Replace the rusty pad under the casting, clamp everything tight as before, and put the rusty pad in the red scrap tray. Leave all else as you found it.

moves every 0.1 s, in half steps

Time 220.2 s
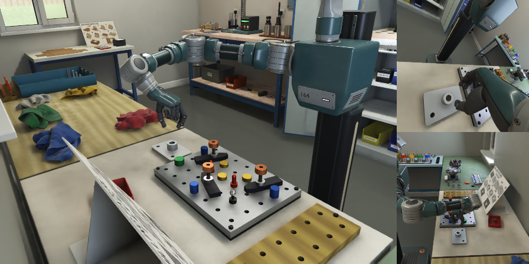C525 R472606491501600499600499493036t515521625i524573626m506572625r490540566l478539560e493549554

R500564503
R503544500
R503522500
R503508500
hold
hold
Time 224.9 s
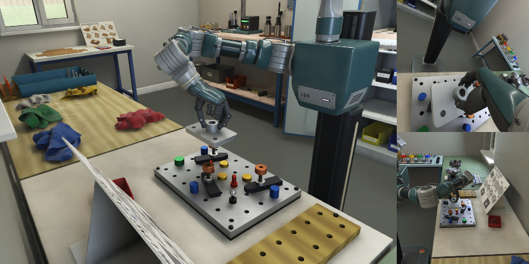C525 R506589454499600501600501495030t515524624i524569625m506569625r490542556l478542551e490540530

R573516423e500504432
R559534437e501512442
R536550465499502498500e499522464
R514554486e497526487
R503544500e496526498
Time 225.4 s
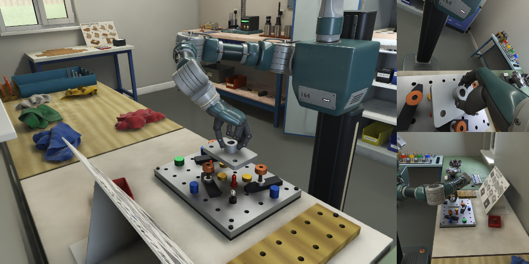C525 R518601440500600501600500494030t515524624i524569625m506569625r490542556l478542551e490543517

R501530502e497518500
R503520500e499510498
R502514499e499508498
R502506499e500502500
R503500500
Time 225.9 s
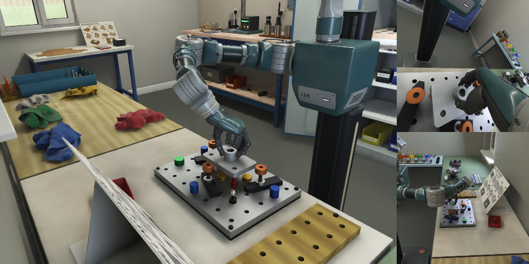C525 R518606440500600500600500494030t515524624i524569625m506569625r490542556l478542551e489546517

hold
hold
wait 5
R503500500497500500500
R503504500496500501500
R503508500
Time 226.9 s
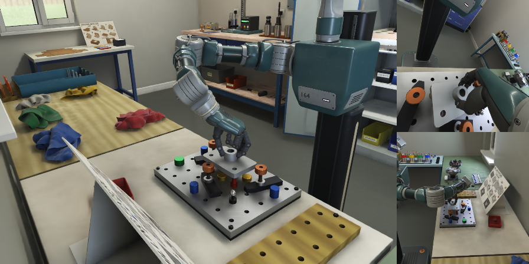C525 R518606440500600499600500494030t515524624i524569625m506569625r490542556l478542551e489546518

R503510500498500501500
R502510499
R502510499
R503510500
R503512500
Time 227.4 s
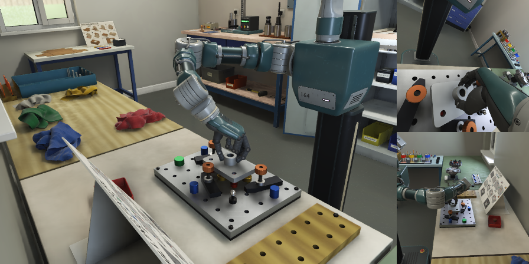C525 R518610440499600498600500494030t515524624i524569625m506569625r490542556l478542551e489548518

R503512500
R503512500
R503512500
R503510500
R504506499
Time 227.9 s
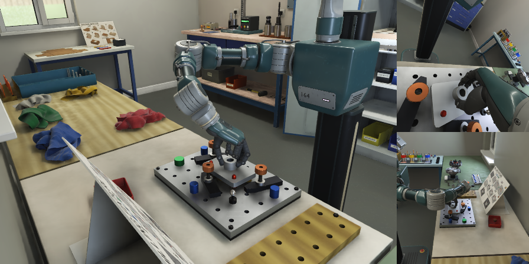C525 R518614440499600498600500494030t515524624i524569625m506569625r490542556l478542551e489550518

R504508499
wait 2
R503508500t502523493i498487496m500490497r500501500
Rt500508498i499495499m500497499r500501500
Rt500499500i500501500m500501500r500499500
Rt500499500i500502500r500499500
Rt500499500i500502500m500502500
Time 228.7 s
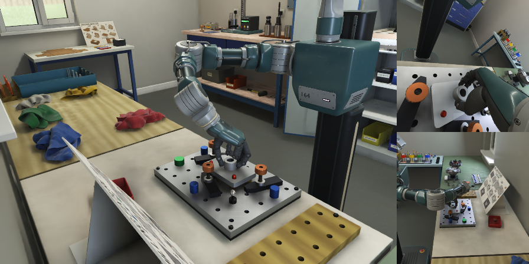C525 R518614440499600498600500494034t514522624i524571625m506570625r490542556l478542551e489551518

R503500500t500499500i500502500m500502500
R503488500t500495500i500505500m500506500r500500501l500499501
R503474500t501495500i500506500m500506500r500498503l500500503e501482502
R503450500t501497500i499504500m500503500r500499506l500499504e502470506
R504430499500494500500r500499504l501497504e504466499
